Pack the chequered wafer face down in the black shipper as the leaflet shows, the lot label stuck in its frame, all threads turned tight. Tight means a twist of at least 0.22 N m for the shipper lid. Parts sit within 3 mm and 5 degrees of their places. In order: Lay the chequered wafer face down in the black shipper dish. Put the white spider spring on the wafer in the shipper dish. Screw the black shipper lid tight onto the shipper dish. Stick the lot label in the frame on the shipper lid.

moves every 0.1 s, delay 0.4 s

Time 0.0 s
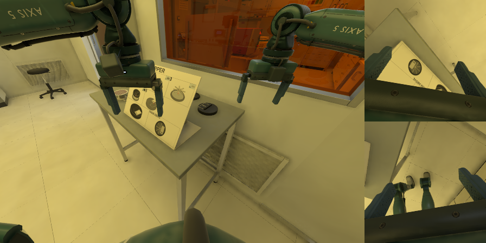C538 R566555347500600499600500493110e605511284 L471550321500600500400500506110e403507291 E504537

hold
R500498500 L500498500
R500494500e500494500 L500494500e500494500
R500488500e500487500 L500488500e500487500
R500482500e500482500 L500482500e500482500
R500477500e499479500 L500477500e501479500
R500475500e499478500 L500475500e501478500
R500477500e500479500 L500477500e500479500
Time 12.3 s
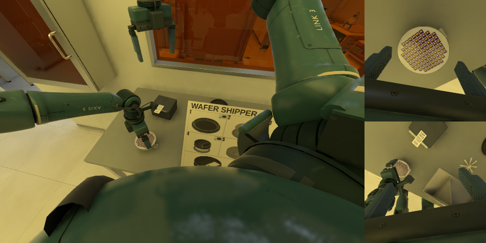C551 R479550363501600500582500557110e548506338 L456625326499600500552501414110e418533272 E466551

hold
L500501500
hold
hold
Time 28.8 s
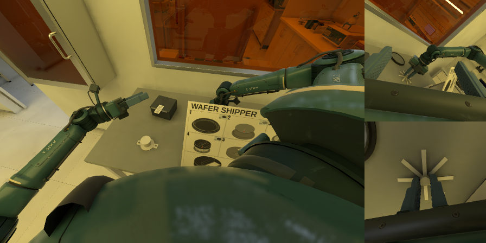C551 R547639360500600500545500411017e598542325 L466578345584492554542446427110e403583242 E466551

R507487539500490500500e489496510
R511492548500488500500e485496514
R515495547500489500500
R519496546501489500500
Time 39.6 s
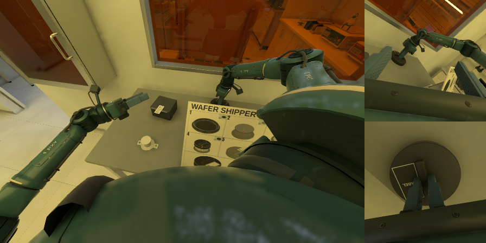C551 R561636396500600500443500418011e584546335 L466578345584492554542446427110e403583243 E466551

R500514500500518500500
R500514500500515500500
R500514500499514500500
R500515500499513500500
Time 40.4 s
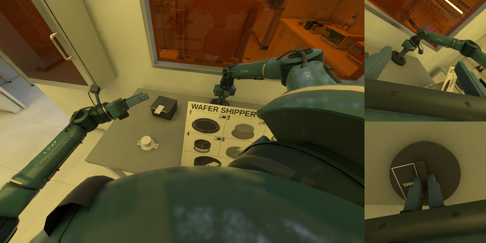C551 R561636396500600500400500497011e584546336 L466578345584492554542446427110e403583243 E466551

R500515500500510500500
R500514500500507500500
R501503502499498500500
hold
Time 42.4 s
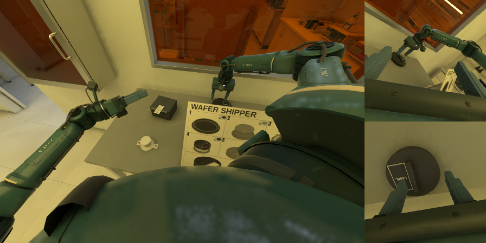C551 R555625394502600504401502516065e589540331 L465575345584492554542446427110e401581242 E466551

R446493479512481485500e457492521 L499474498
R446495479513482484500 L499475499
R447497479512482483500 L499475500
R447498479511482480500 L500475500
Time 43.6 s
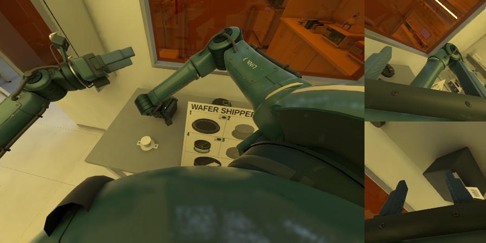C551 R485612366535562571446575462065e527537342 L464542343584492554542446427110e392563245 E466551

hold
hold
R500500500
R500501501500500500461
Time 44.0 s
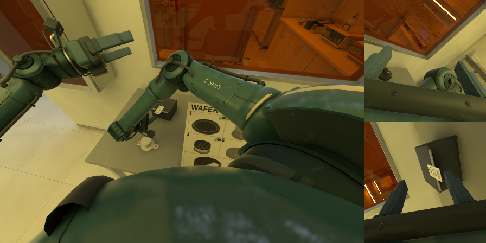C551 R466615358541536584485593468065e499547328 L466534345584492554542446427110e392558248 E466551

R500507504
R501514508500501500500
R503517509
R504515509
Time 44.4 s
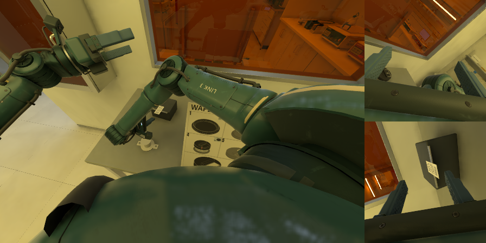C551 R465615358541534585488594468065e497548326 L466534345584492554542446427110e392558248 E466551

R505510509
R505503510
R504501508
R503500506
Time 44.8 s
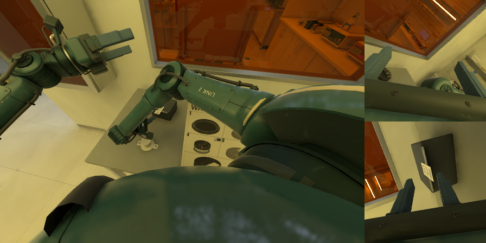C551 R465620360542533584488594469035e497551326 L466534345584492554542446427110e392558248 E466551

hold
hold
hold
R500500500500500501474
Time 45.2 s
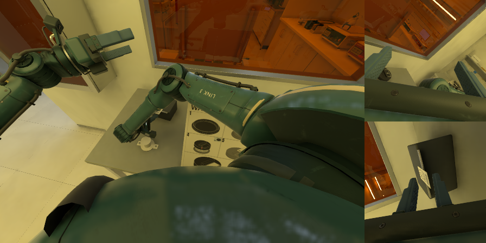C551 R467622364542534584488594468026e499553326 L466534345584492554542446427110e392558248 E466551

hold
R500500500500500500500
hold
hold
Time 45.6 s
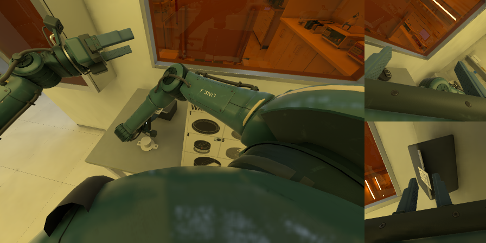C551 R468622365542534584488594468026e499552327 L466534345584492554542446427110e392558248 E466551

hold
R499494497
R496484493
R497475497493499502500
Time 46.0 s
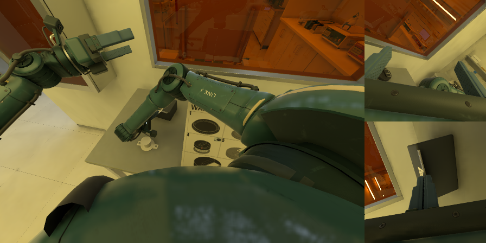C551 R468622365541534584488594468000e499552327 L466534345584492554542446427110e392558248 E466551

R502469507482498505500
R517472516478498506500
R535483520479497506500
R548493520483497505500
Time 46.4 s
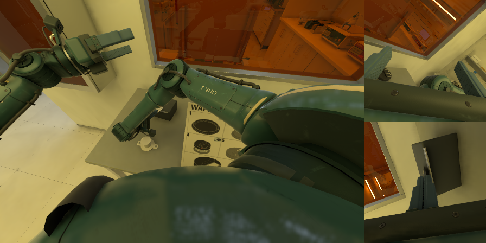C551 R467619364541534585488594468000e499550327 L466534345584492554542446427110e392558248 E466551

R552498519486498504500
R553502517488498504500
R553503516490498504500e568501505
R554504516491499503500e567504499
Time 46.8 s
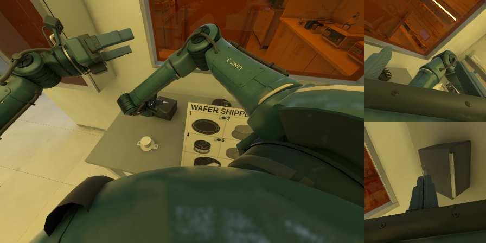C551 R474609369535559573483580443000e517534339 L466534345584492554542446427110e392558248 E466551

R555506516491499502500e564506493
R554507515492499502500e562510488
R553507515493499502500e557510484
R554507515494499502500e550505481
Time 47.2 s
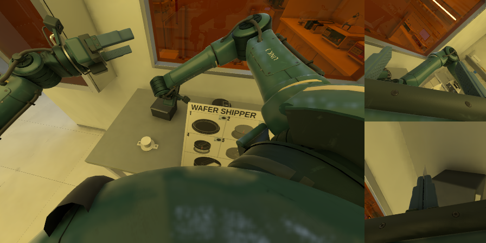C551 R500609378528575560480565427000e546530344 L466534345584492554542446427110e392558248 E466551

R555509514494499502500e547506478
R553509514494498502500e544511476
R555509514494499502500e537510476
R554510514495499502500e530505477
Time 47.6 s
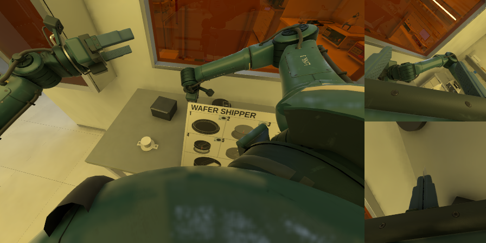C551 R521612384525582552480556420000e573534340 L466534345584492554542446427110e392558248 E466551

R553510513495499502500e525503480
R549510512495499502500
R538509509497499502500
R524506506498499501500
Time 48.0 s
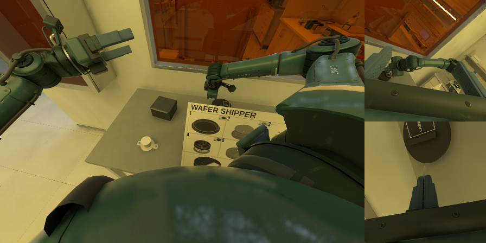C551 R548616391520588543479547414000e592537330 L466534345584492554542446427110e392558248 E466551

R510502502
hold
R499500500
hold
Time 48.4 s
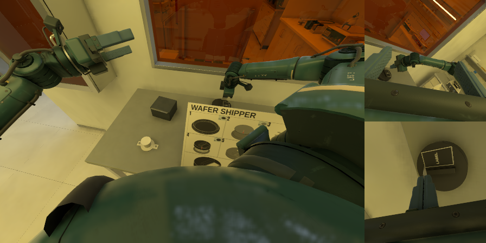C551 R567620396517591538479541411000e600539322 L466534345584492554542446427110e392558248 E466551

hold
R506504501498499500500e501507498
R511508502496499500500
R508509501492499501500
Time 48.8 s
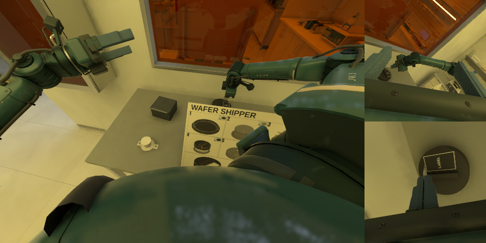C551 R568621396517591537480540411000e601539322 L466534345584492554542446427110e392558248 E466551

R502508499488499502500
R499508496486500503500
R499508495485500503500
R499507495484500503500
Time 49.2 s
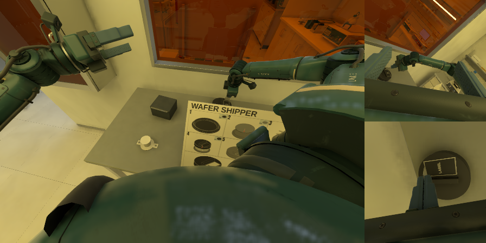C551 R571621396516593533481536409000e601539322 L466532345584492554542446427110e392557248 E466551

R499505495484500503500
R499503496485500504500
R499502497486500503500
R499501498491500502500
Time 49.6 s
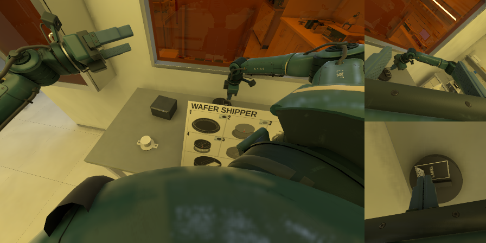C551 R571624395513598516480518404000e596539326 L466532345584492554542446427110e392557248 E466551

hold
hold
hold
R501503501
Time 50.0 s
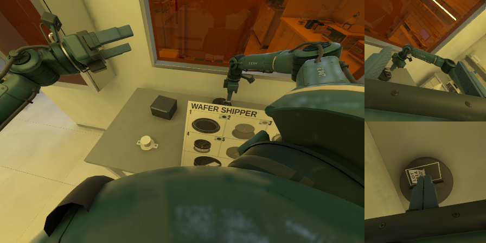C551 R570626393508599493480494402000e588541332 L466532345584492554542446427110e392557248 E466551

R500506501
R500507500
R500507498
R499506497
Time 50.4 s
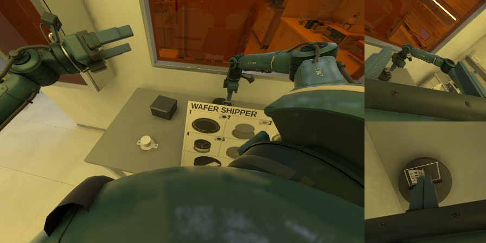C551 R570626393507599490480492402000e587541333 L466532345584492554542446427110e392557248 E466551

R499506497
R500507498
R500506498
R499505499
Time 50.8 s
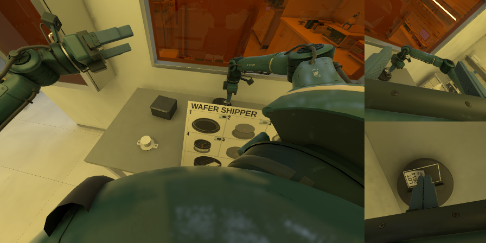C551 R570629393507599490480492402000e586542333 L466532345584492554542446427110e392557248 E466551

R499503500
R500502500
hold
R500500500
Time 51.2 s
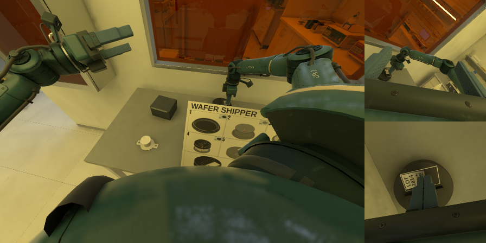C551 R570632392507599490480492402000e586543333 L466532345584492554542446427110e392557248 E466551

hold
R500500500500501500510
R500500500500501500507
hold
hold
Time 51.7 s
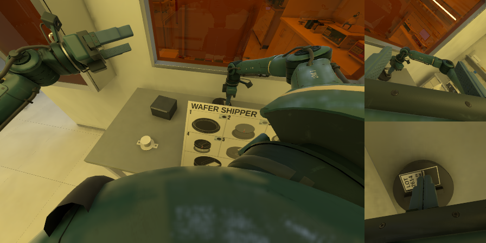C551 R570632392507599490480492402000e586543333 L466532345584492554542446427110e392557248 E466551

hold
R500502500
R500505500
R500507499
R500508498
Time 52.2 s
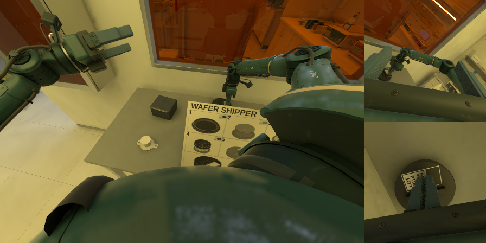C551 R570632392507599490479492403004e586543333 L466532345584492554542446427110e392557248 E466551

R500509498
R500509498
hold
hold
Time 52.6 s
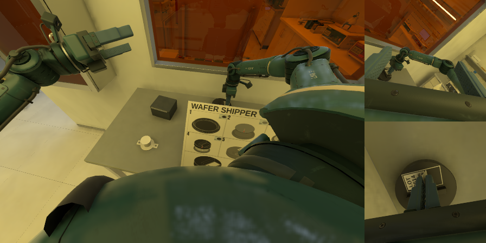C551 R570633392507599491479492403004e586544334 L466532345584492554542446427110e392557248 E466551

hold
hold
R500501501500500500500
R500500501
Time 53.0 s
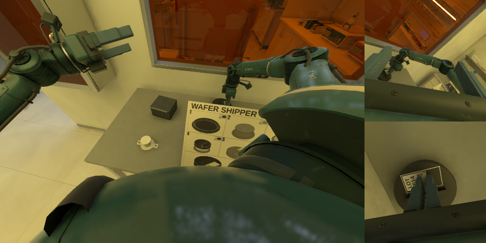C551 R570634392507599490479492403004e585544334 L466532345584492554542446427110e392557249 E466551

hold
hold
R500500500500500500522
hold
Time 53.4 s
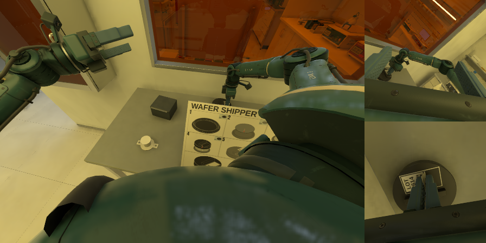C551 R570634392507599490479492403004e585544334 L466532345584492554542446427110e392557248 E466551

hold
hold
hold
R500498499
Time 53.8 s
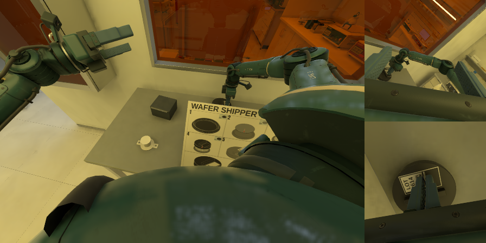C551 R570634392507599490479492403008e585544334 L466532345584492554542446427110e392557248 E466551

R500496496
R499497488
R496500480
R496504483
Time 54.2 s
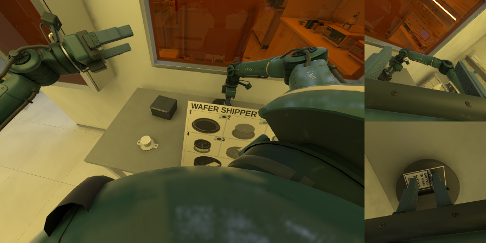C551 R570634392507599490479492403026e585544334 L466532345584492554542446427110e392557248 E466551

R498507493
R500506498
hold
R501499501
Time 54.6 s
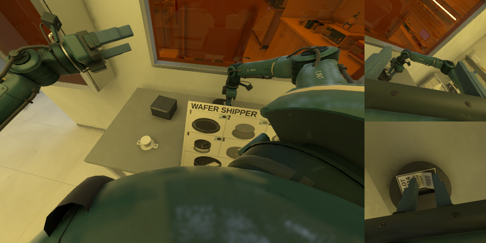C551 R569633387507599490479492403026e590543331 L466532345584492554542446427110e392557248 E466551

R501495503
R504495516
R507499531
R505504527
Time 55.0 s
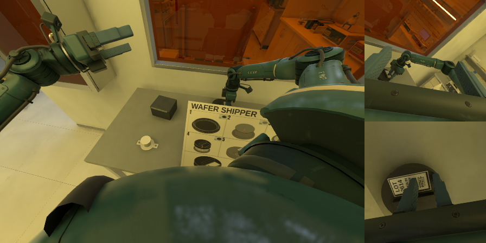C551 R569635385507599491479492403026e591543331 L466532345584492554542446427110e392557248 E466551

R502507512
hold
hold
R500491498
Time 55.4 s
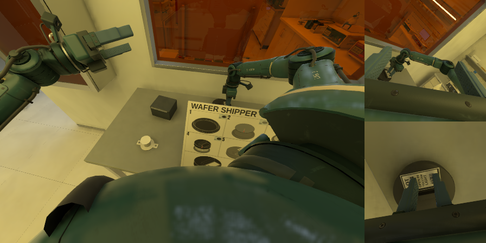C551 R570633392507599490479492403026e585544334 L466532345584492554542446427110e392557248 E466551

R499477495
R499478495
hold
hold
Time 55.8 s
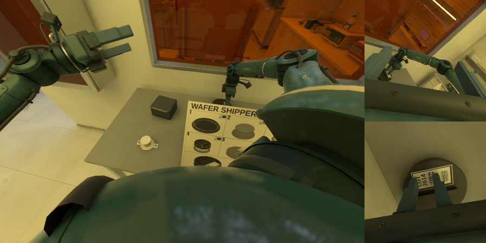C551 R571635395507599490479492403026e582546336 L466532345584492554542446427110e392557248 E466551

hold
R500487500500500500540
R500472500500500500540
R499456501500500500540
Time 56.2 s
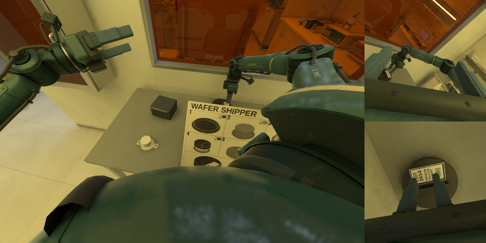C551 R571628394507599490479492403026e586543333 L466532345584492554542446427110e392557248 E466551

R498446502499499499540
R498441503499500499540
R498444503500500500540e502484498
R498452502500500500540e500484499
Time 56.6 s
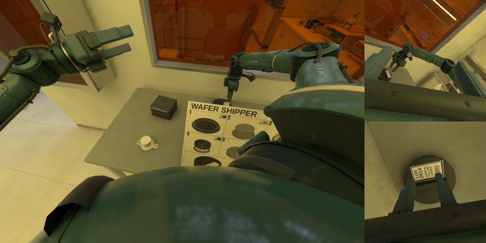C551 R570622394507599490479492403039e588541332 L466532345584492554542446427110e392557248 E466551

R499465501500500500535
R500481501
R500494501
hold
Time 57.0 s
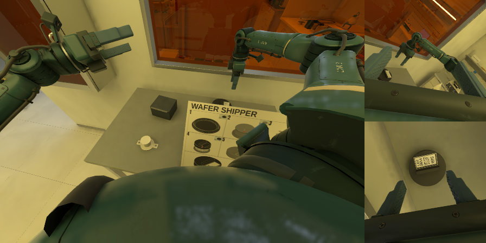C551 R569598395507599490479492403075e591534330 L466532345584492554542446427110e392557248 E466551

hold
hold
hold
hold
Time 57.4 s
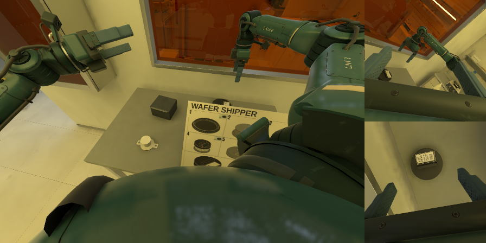C551 R569588395507599490479492403110e591531330 L466532345584492554542446427110e392557248 E466551

hold
hold
hold
hold
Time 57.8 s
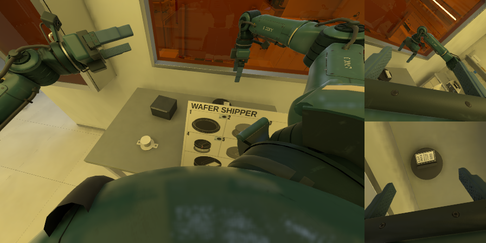C551 R569588395507599490479492403110e591531330 L466532345584492554542446427110e392557248 E466551

hold
hold
hold
hold
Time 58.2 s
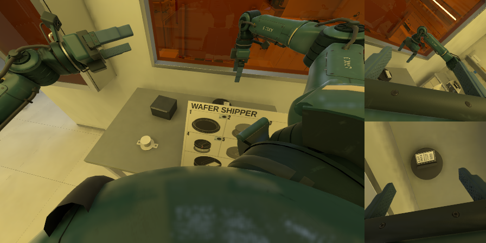C551 R569588395507599490479492403110e591531330 L466532345584492554542446427110e392557248 E466551

done
